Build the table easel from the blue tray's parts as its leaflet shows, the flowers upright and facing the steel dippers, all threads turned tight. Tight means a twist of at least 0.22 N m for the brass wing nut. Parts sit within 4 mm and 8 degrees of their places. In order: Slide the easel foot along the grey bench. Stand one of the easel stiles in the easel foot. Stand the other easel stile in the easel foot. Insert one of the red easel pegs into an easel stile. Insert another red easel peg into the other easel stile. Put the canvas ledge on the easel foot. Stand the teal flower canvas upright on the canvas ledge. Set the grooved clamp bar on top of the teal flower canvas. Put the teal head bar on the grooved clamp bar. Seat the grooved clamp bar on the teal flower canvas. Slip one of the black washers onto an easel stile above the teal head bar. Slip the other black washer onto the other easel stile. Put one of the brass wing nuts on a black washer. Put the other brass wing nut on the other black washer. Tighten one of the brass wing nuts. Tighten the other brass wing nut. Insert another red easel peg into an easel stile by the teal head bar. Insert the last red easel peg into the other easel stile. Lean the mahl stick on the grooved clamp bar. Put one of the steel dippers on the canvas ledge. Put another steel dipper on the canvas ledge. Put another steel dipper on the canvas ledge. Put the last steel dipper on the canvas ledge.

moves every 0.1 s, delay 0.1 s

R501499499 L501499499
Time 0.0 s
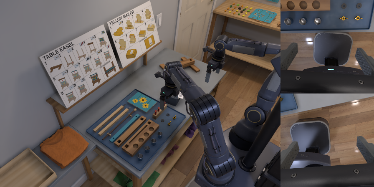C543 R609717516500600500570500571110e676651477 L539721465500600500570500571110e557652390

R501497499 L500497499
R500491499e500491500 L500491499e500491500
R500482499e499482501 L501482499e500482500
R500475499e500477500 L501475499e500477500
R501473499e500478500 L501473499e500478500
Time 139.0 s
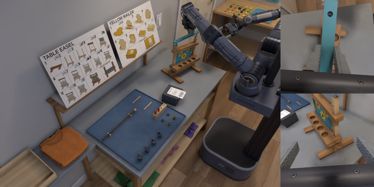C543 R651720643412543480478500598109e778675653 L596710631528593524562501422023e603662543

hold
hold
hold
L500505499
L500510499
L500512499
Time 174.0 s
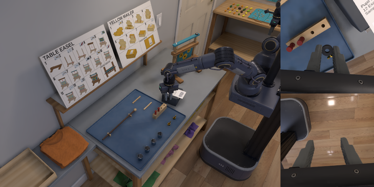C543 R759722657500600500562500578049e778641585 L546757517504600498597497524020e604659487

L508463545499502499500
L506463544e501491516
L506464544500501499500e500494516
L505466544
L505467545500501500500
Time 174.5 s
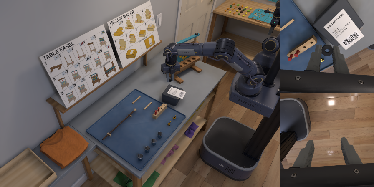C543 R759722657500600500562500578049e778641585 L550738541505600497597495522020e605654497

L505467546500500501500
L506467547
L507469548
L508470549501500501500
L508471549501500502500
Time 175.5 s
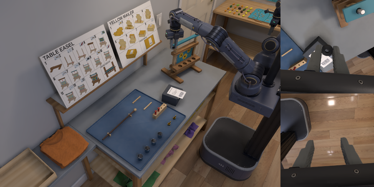C543 R759722657500600500562500578049e778641584 L559708592501600499598499520020e604655529

L515488542501503501500
L513495533501503501500
L510502523501503501500
L508507516501502501500
L504506508
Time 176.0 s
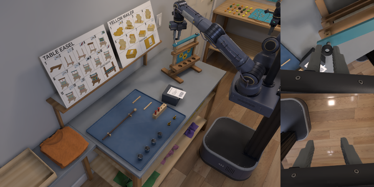C543 R759722657500600500562500578049e778641584 L565706609499600500599501515020e605659542

L502502502501501500500
hold
hold
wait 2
L500499498
L500500497
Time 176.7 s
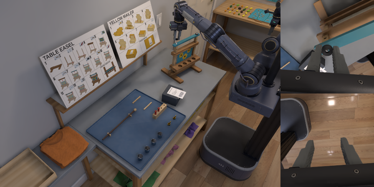C543 R759722657500600500562500578049e778641584 L565707610499600501599500515020e605659542

hold
hold
hold
L502504494499500500500
L503508490
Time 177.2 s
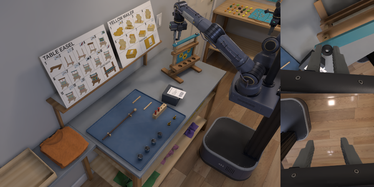C543 R759722657500600500562500578049e778641584 L566708609500600500599500514020e605658541

L502510491
L500508495
L500505499
hold
hold
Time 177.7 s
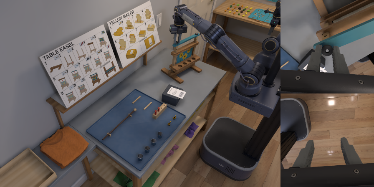C543 R759722657500600500562500578049e778641585 L566712607500600500599500515020e604658539

hold
L501504499
L500508499500500500514
L500507498
hold
L501499499
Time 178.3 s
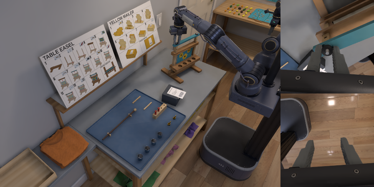C543 R759722657500600500562500578049e778641584 L566714607500600500599500515020e604658538

hold
hold
hold
hold
L500487499
L500477498500500500496
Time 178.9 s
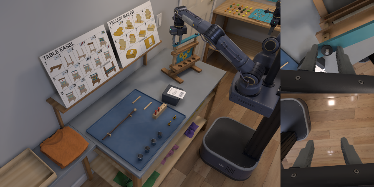C543 R759722657500600500562500578049e778641584 L566712607500600500599500515034e604658539

L501479493500502500500
L501489486500506500500
L499501471500510500500
L497510456501513500500e498489456
L497516448501514500500e499489449
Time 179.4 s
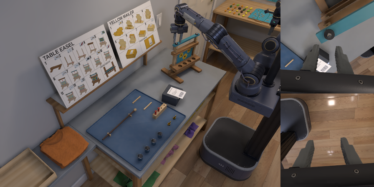C543 R759722657500600500562500578049e778641584 L565709596499600500600501502030e605654528

L497519447501515500500
L497522448500515500500
L497524449500514499500
L497525449501514499500
L497527451501514500500
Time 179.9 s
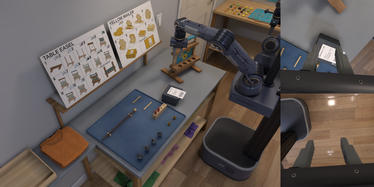C543 R759722657500600500562500578049e778640585 L563721569500600501597500475030e608649506

L498530453501514500500
L498531454501515499500
L497532456500515499500
L497533460500514500500
L498528467500512500500
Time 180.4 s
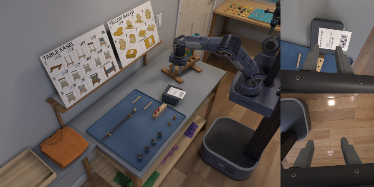C543 R759722657500600500562500578049e778641585 L561738546501600502587500451030e610650492

L498523473500510500500e499508484
L498522474500509500500
L498525471500510500500
L497529465500511501500
L497533459500513501500
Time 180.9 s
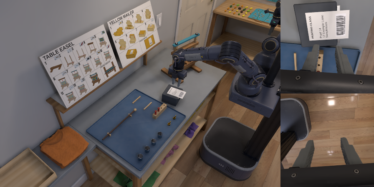C543 R759722657500600500562500578049e778641585 L559751531501600502576500435030e610654485

L497534455500513501500
L497533453500513501500
L497530454499513501500
L497528455499512501500
L497524461499510501500
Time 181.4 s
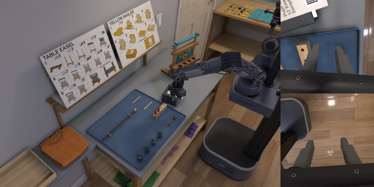C543 R759722657500600500562500578049e778641585 L557769507501600501559501419030e609662474

L499519468499509501500
L499514477499508501500
L499511483499506501500
L499506491
hold
